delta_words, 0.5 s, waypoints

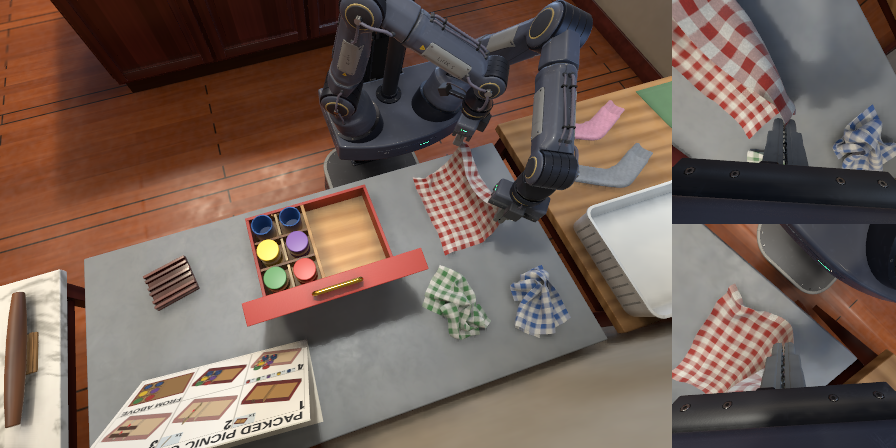R 328 791 573, 0 100 0, 46 0 89, 2. L 401 791 338, 0 100 -1, 89 0 -47, 2. Base. Camera 1730, -2 93 38, 100 2 0

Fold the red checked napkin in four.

R right 4 down 3 tipaway 0 close 2 L right 3 down 3 tipaway 0 close 2 B500500500
